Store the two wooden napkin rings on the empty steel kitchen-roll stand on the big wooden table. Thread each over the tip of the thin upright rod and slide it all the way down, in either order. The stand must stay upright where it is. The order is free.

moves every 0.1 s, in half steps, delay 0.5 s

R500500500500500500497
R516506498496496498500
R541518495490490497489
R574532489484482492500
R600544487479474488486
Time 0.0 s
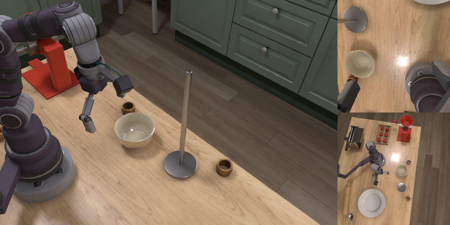C544 R472613361512599503453509412092e427579375

R618554487475466484500
R626558488473462480500e568538474
R628562492475458476500
R631564495480454473500
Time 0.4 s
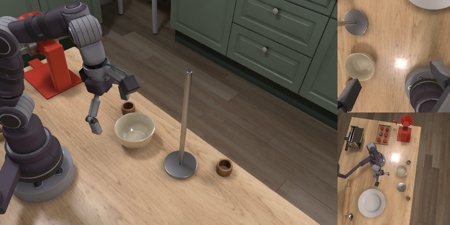C544 R475615361513599501456506411086e429579375

R628568502486450471500
R625574507490446470500
R616584516498444467500
R606592526507444462500
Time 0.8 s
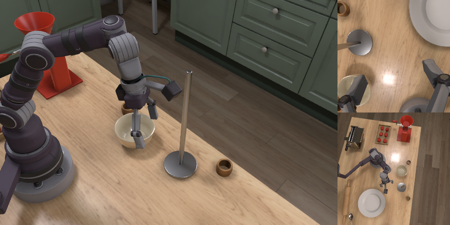C544 R494624358521597490474496404075e442585372

R593600538515446456500
R577606550523452450500
R559610559528460444500
R539608566533472443500
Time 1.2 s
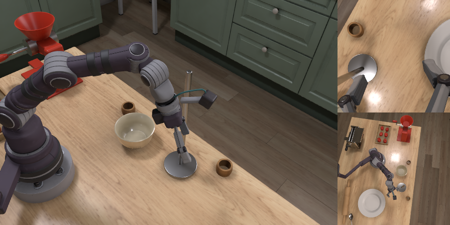C544 R515636359538592491501489401075e451593368

R522594563531482447500
R509574556526492458500
R501550539517498472500
R498528521509500486500
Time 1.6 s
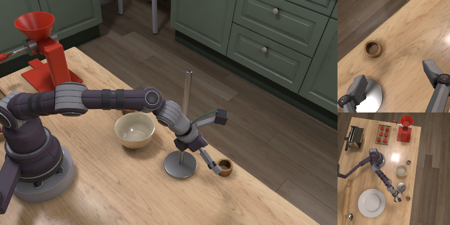C544 R528651363555583508526492404075e456603359

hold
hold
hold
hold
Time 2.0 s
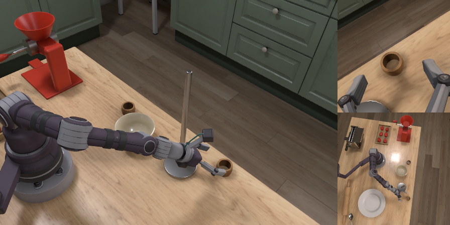C544 R534669374575559530537499407075e457617350

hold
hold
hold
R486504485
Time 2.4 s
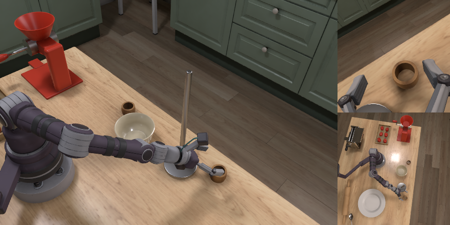C544 R533671376578555531537500407075e457621349

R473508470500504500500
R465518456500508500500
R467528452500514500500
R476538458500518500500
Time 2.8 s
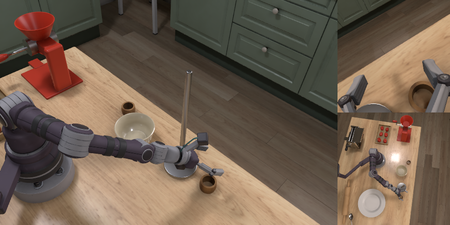C544 R533671376578555531537500407075e457621349

R490546467500520500500
R504548482500516500500
R516546491500510500500
R519538498
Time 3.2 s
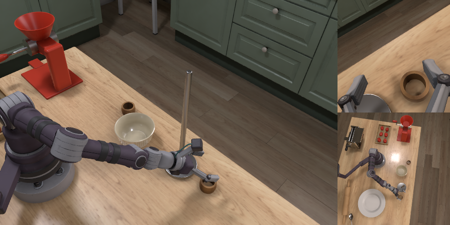C544 R529672371579555529535500406075e455620346

R518532501
R512522503
hold
hold
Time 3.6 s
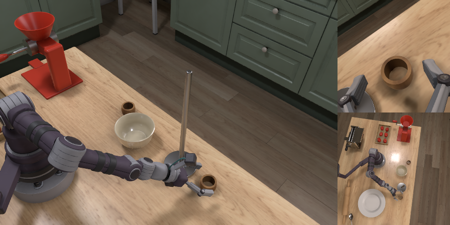C544 R528679366581555522526500403075e454624344

R500500500500500500460
R500500500500500500460
R500500500500500500460
R500500500500500500460
